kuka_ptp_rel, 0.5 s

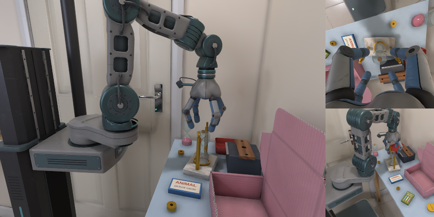R joints 29 -48 -3 121 0 62 -4, 480 18 182, 0 0 -100, 92 39 0, 77, tips 0 -48 158, 48 0 158, 0 49 157, -49 0 158. Torso joints 569. Base. Camera 388 -638 406, -8 96 -26, 100 8 0

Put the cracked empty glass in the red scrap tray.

PTP_REL {A1 -0.01, A2 0.02, A3 3.66, A4 4.20, A5 -0.03, A6 -7.86, A7 0.29}
GRIP(65.7)
SET_thumb({thumb_x 0.0, thumb_y 3.4, thumb_z 0.1})
SET_index({index_x -2.6, index_y 0.0, index_z 0.1})
SET_middle({middle_x 0.0, middle_y -2.9, middle_z 0.1})
SET_ring({ring_x 2.6, ring_y 0.0, ring_z 0.2})
